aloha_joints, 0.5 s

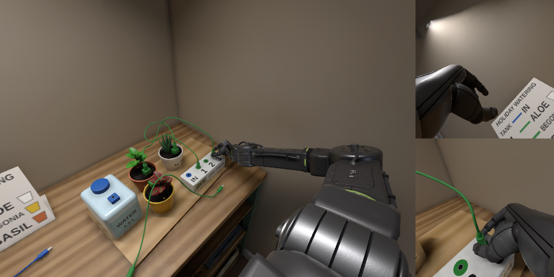R joints -12 76 -13 94 7 -22 140, 517 -520 80, 67 36 -65, 47 -88 0, 9, tips 14 24 103, 13 54 104, 6 38 54, -8 36 47, -18 35 43. L joints -1 19 -1 132 10 -35 3, 532 210 251, 85 -4 -53, -52 20 -83, 14, tips 13 -21 105, 13 -58 105, 6 -37 62, -8 -33 55, -18 -34 49. Torso joints 798. Base. Head -46 37. Camera 112 -64 622, 55 -57 -61, -72 -70 0
[-0.013, 0.331, -0.014, 2.304, 0.175, -0.604, 0.048, 0.18, 0.013, -0.021, 0.105, 0.013, -0.058, 0.105, 0.006, -0.037, 0.062, -0.008, -0.033, 0.055, -0.018, -0.034, 0.049, -0.213, 1.322, -0.230, 1.634, 0.122, -0.389, 2.449, 0.11, 0.014, 0.024, 0.103, 0.013, 0.054, 0.104, 0.006, 0.038, 0.054, -0.008, 0.036, 0.047, -0.018, 0.035, 0.043, 0.798, 0.000, 0.000, 0.000, -0.802, 0.652]

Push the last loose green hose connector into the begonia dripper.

[-0.015, 0.331, -0.014, 2.304, 0.175, -0.603, 0.048, 0.18, 0.013, -0.021, 0.105, 0.013, -0.059, 0.106, 0.006, -0.037, 0.061, -0.008, -0.033, 0.055, -0.018, -0.034, 0.049, -0.549, 1.391, 0.059, 1.688, 0.073, -0.362, 2.563, 0.18, 0.013, 0.020, 0.104, 0.013, 0.058, 0.105, 0.005, 0.036, 0.061, -0.008, 0.034, 0.055, -0.017, 0.033, 0.049, 0.798, 0.000, 0.000, 0.000, -0.801, 0.652]
